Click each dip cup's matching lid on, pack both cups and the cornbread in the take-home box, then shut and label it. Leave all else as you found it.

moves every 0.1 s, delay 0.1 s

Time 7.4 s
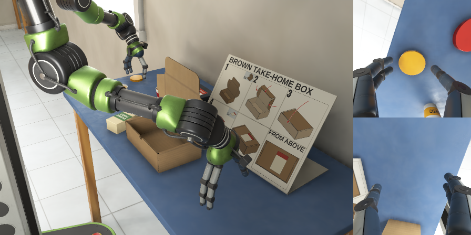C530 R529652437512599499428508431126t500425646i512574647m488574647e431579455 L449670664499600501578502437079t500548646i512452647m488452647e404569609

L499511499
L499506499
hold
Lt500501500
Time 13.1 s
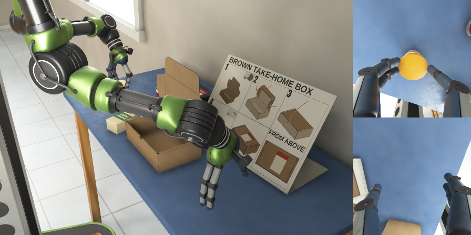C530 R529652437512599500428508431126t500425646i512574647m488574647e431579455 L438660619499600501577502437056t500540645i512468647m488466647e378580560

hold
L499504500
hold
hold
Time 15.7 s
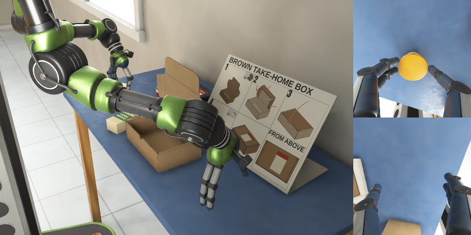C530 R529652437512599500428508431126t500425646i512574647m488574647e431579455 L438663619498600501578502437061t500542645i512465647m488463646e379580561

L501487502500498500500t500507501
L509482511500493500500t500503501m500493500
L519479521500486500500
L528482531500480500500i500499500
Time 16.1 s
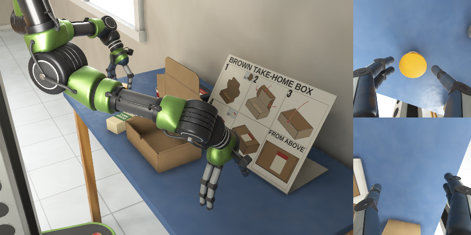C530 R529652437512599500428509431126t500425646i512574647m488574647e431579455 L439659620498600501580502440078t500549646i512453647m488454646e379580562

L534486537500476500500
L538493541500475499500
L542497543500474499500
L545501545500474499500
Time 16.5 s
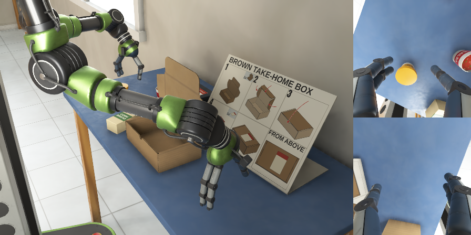C530 R529652437512599500428508431126t500425646i512574647m488574647e431579455 L449655632498600501592503462078t500548646i512453647m488454646e386580571

L547503546500474499500
L548504546500474499500
L549504546501475500500
L549504545501475500500
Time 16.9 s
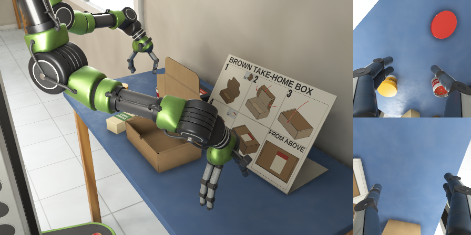C530 R529652437512599500428509431126t500425646i512574647m488574647e431579455 L464656646498600499599502489078t500548646i512453647m488454646e397578584

L548504542501476500500
L541503535501480499500
L531502527501485499500
L519500516501490499500
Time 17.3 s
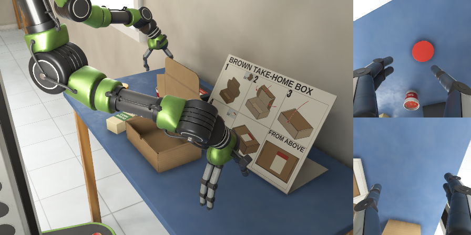C530 R530652437512599499428508431126t500425646i512574647m488574647e431579455 L478658658497600499599503513078t500548646i512453647m488453646e409572597

hold
hold
hold
hold
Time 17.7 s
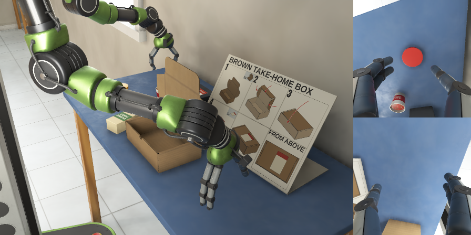C530 R529652437512599500428509431126t500425646i512574647m488574647e431579455 L482658661498600499598502519078t500548646i512453647m488453646e411571598

hold
L499508500t500501500i500499500m500499500
L499517500
L499526500
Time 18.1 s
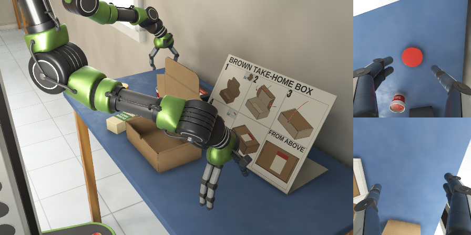C530 R529652437512599500428508431126t500425646i512574647m488574647e431579455 L482659661498600500598502519079t500549646i512453647m488453646e412571599

L499529500m500499500
L499527499
L499523499
L499519499
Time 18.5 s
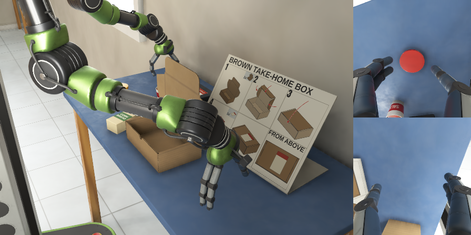C530 R529652437512599500428508431126t500425646i512574647m488574647e431579455 L482668662498600499598502519080t500549646i512452647m488453647e416567604

L499516499
L499511499
hold
hold
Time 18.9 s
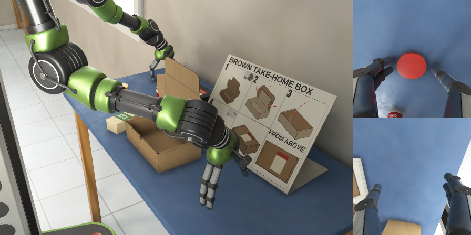C530 R529652437512599500428509431126t500425646i512574647m488574647e431578455 L482672662498600500598502519079t500548646i512452647m488452647e420564608

hold
hold
hold
Lt500495500i500504500m500505500
hold
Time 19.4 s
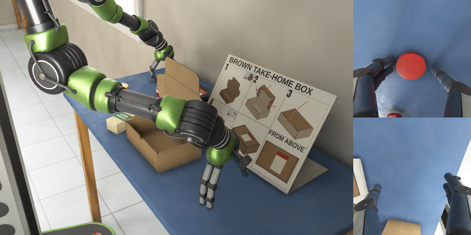C530 R529652437512599500428509431126t500425646i512574647m488574647e431579455 L482673662499600500598501519079t500548646i512452647m488452647e420564608

Lm500505500
Lt500495500i500505500m500505500
Lt500495500m500505500
Lt500495500i500505500m500505500
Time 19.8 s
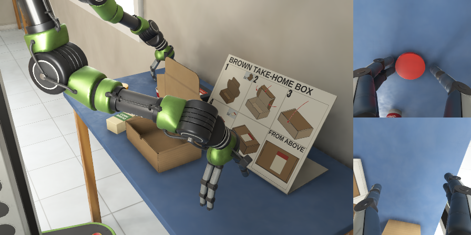C530 R529652437512599500428509431126t500425646i512574647m488574647e431579455 L483673662499600500598501519072t500546645i512455647m488458646e420564608

Lt500494500i500505500m500505500
Li500505500m500505500
Lt500494500i500505500m500505500
Li500505500m500505500
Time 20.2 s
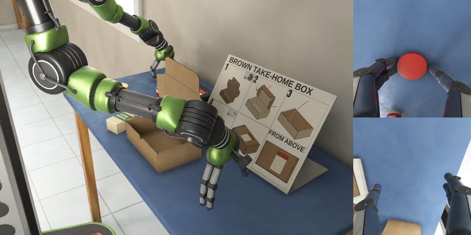C530 R529652437512599500428509431126t500425646i512574647m488574647e431579455 L483673662499600500598501519065t500543645i512460647m488463646e420563608

Lt500495500i500505500m500505500
Lt500495500i500505500m500505500
Li500505500m500505500
Lt500500501i500505500m500500501
Li500505500m500499500
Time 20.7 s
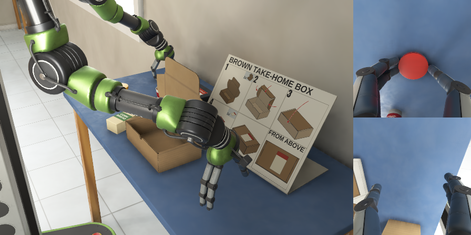C530 R529652437512599500428509431126t500425646i512574647m488574647e431579455 L482672662499600500598501520059t500542645i512466647m488466647e420563608

Li500505500
Lt500496500i500502500m500503500
Lt500492499i500504499m500507499
Lt500488499i500507499m500509499
hold
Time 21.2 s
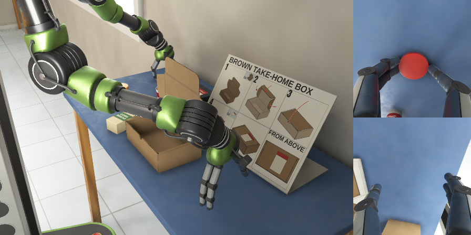C530 R529652437512599500428509431126t500425646i512574647m488574647e431579455 L483672662499600500598501520057t500541645i512467647m488467647e420563608

Li500508499
Lt500489499
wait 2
L498492498
L499482497500502501500
L500473489500507501500
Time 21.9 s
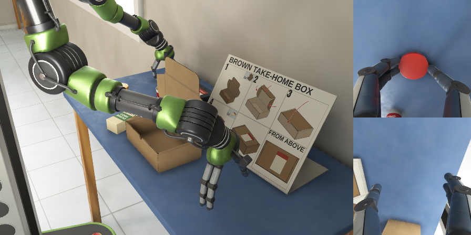C530 R529652437512599500428508431126t500425646i512574647m488574647e431579455 L482672661498600500598502519056t500540645i512467647m488467647e418565606

L501470480500512500500
L500474467500518500500
L499479458500522500500
L498481452500525500500
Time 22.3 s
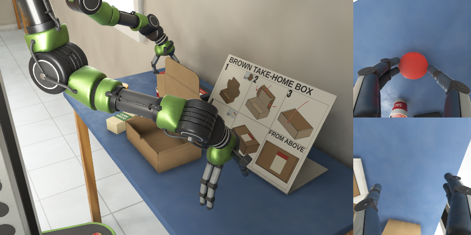C530 R529652437512599499428508431126t500425646i512574647m488574647e431579455 L483664656498600500600502507056t500540645i512467647m488467647e411572596

L496481448499527500500
L494480446499527500500
L492479443499527500500
L491481441499526500500
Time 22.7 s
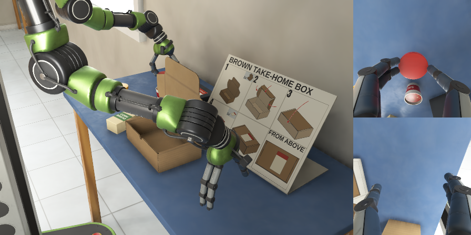C530 R529652437512599500428508431126t500425646i512574647m488574647e431579455 L482658640498600501598502479056t500540645i512467647m488467647e404576586

L490485440499526500500
L490491439499526500500
L491497442500525500500
L493502450500521500500
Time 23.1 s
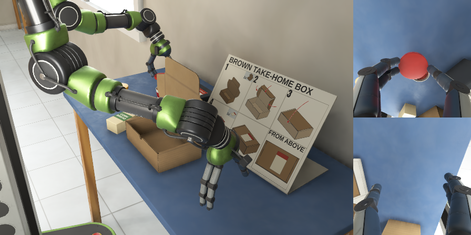C530 R529652437512599500428508431126t500425646i512574647m488574647e431579455 L480654621498600501588502452056t500540645i512467647m488467647e397579577

L495504462500517500500
L497504476
L498502487
L498501495499502500500
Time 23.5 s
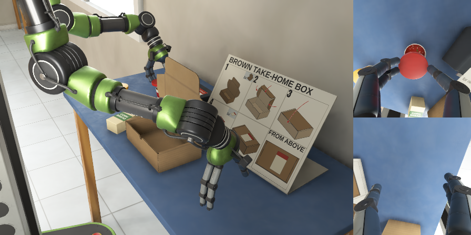C530 R529652437512599500428509431126t500425646i512574647m488574647e431579455 L478655610499600502578502438056t500540645i512467647m488467647e394580574

hold
hold
hold
L504504508
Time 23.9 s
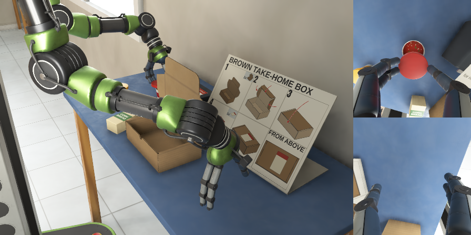C530 R529652437512599500428509431126t500425646i512574647m488574647e431579455 L478655609498600501578502437056t500540645i512467647m488467647e394580574

L508509514
L510513516
L508514513
L504514508
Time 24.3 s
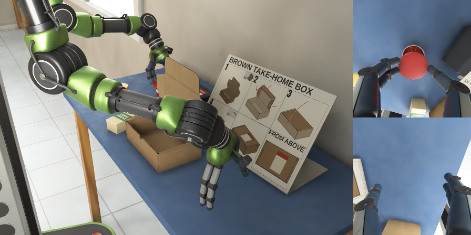C530 R529652437512599500428509431126t500425646i512574647m488574647e431579455 L481658612498600501578502437056t500540645i512467647m488467647e398579578

L501513505
L499509501
L499505500
hold
